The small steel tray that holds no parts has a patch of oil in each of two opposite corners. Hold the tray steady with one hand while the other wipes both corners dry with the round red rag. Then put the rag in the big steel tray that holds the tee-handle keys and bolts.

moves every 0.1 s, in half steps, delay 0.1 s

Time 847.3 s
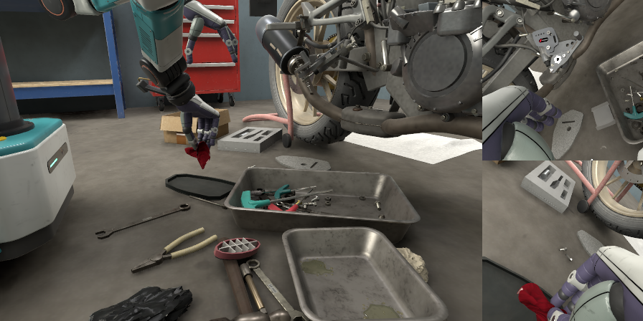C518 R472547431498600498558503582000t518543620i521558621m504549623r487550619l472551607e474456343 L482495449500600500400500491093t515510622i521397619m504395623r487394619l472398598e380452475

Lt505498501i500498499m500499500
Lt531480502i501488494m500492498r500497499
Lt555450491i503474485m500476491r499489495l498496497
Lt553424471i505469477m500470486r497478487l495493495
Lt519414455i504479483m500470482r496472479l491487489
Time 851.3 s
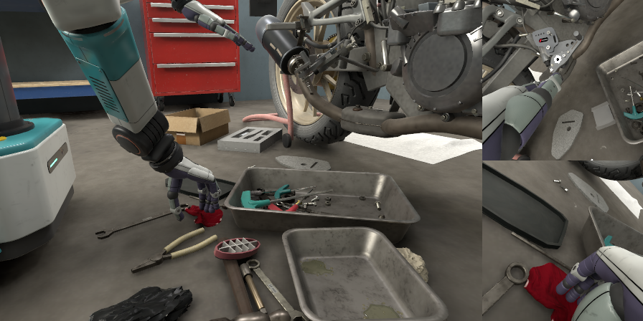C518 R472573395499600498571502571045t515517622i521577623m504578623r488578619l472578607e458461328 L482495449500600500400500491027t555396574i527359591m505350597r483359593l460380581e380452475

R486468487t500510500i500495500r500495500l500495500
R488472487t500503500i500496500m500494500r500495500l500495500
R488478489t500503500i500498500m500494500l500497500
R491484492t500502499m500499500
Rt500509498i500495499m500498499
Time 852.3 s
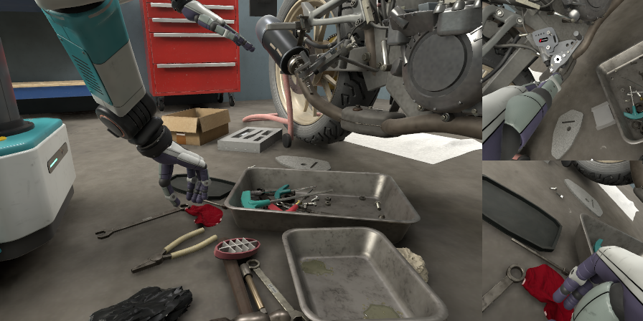C518 R469565392498600498570502571022t515529621i521566622m504567622r488568619l472570608e460458318 L482495449500600500400500491027t555396574i527359591m505350597r483359593l460380581e380452475

R512498501500466500500
R512498501500464500500
R512498501502464500500e542484505
R514498501502464500500
R514500501500464500500
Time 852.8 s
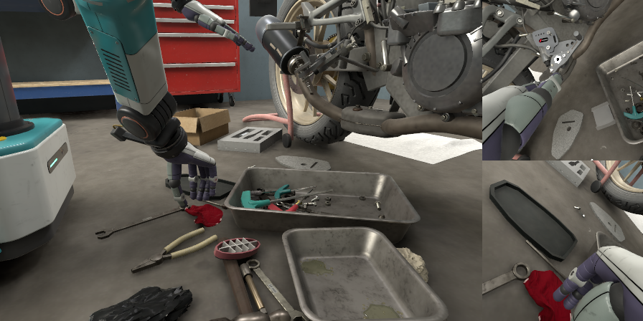C518 R472565392499600498544502590025t515528622i521568623m504568623r488568619l472570608e468455318 L482495449500600500400500491027t555396574i527359591m505350597r483359593l460380581e380452475

R512500503500464502500
R512498503500464502500
R514500503500464500500
R514502501500464500500
R512502501500464500500
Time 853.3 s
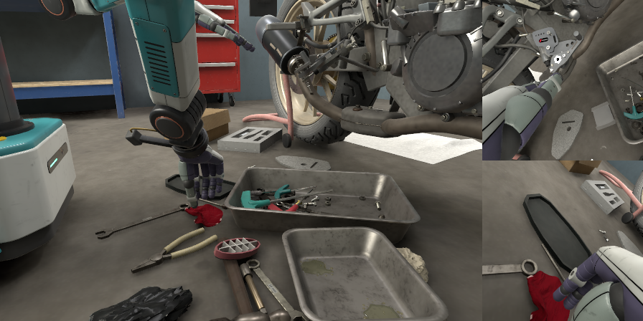C518 R476565393500600498510502599025t515528622i521568623m504568623r488568619l472570608e478451322 L482495449500600500400500491027t555396574i527359591m505350597r483359593l460380581e380452475

R512504503500464500500
R510506502500464500500
R512510501500466500500
R514518501500470500500
R514526503500480500500
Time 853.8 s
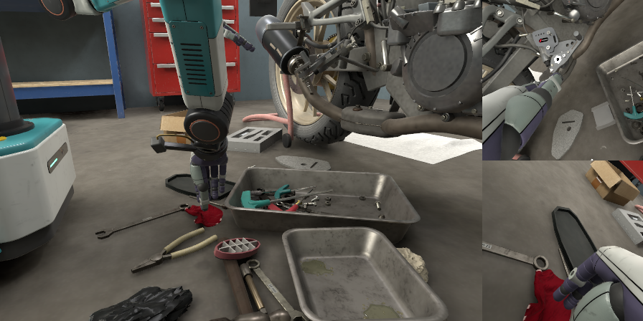C518 R479568393501600498477502597025t515528622i521568623m504568623r488568619l472570608e482450329 L482495449500600500400500491027t555396574i527359591m505350597r483359593l460380581e380452475

R510534502
R504530499
hold
hold
hold
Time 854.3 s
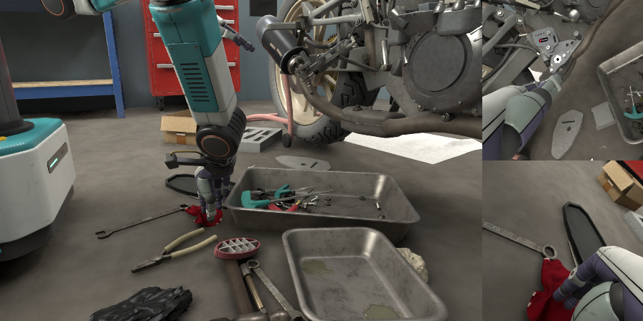C518 R481574393501600498471502596025t515528622i521568623m504568623r488568619l472570608e475455337 L482495449500600500400500491027t555396574i527359591m505350597r483359593l460380581e380452475

R500500500
hold
hold
R500500500
R500504500
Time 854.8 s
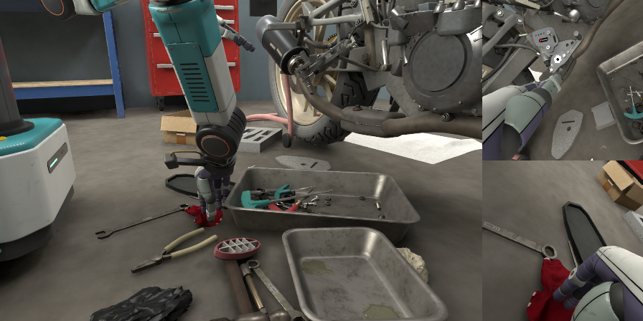C518 R481574393501600498471502596025t515528622i521568623m504568623r488568619l472570608e475455337 L482495449500600500400500491027t555396574i527359591m505350597r483359593l460380581e380452475

R500508500
R500508500
R500508500
R500508502
R500508500
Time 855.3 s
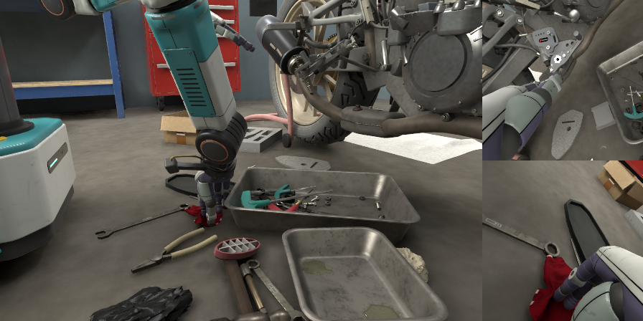C518 R481576393501600498471502596025t515528622i521568623m504568623r488568619l472570608e473456340 L482495449500600500400500491027t555396574i527359591m505350597r483359593l460380581e380452475

R500508498
R500498498
R500498498t500501500m500501501
hold
hold
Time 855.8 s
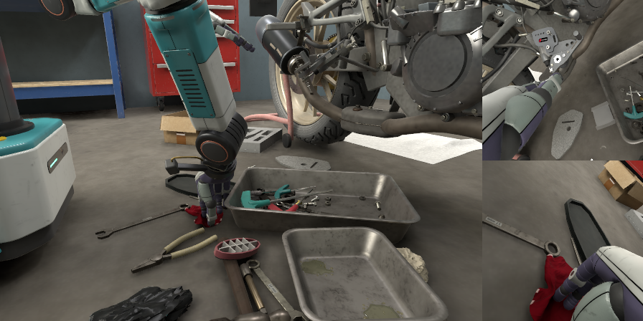C518 R481577393501600498471502596024t515527622i521567623m504567623r488568619l472570608e472457340 L482495449500600500400500491027t555396574i527359591m505350597r483359593l460380581e380452475

hold
hold
R500504500
R500508500t500502500i500497500m500499500r500498500l500498500
Rt500505500i500494500m500497501r500495500l500494500
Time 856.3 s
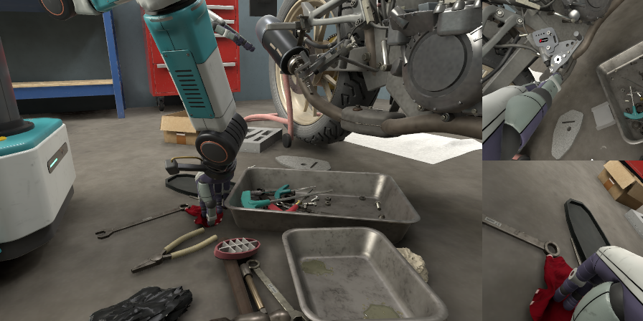C518 R481577393501600498471502596024t515527622i521567623m504566622r488568619l472570608e472457341 L482495449500600500400500491027t555396574i527359591m505350597r483359593l460380581e380452475

Ri500494499m500497501
Rt500501500i500494499m500496501r500495500l500495500
Rm500501500r500495500l500495500
Rr500495500l500495500
Ri500498499r500495500l500495500
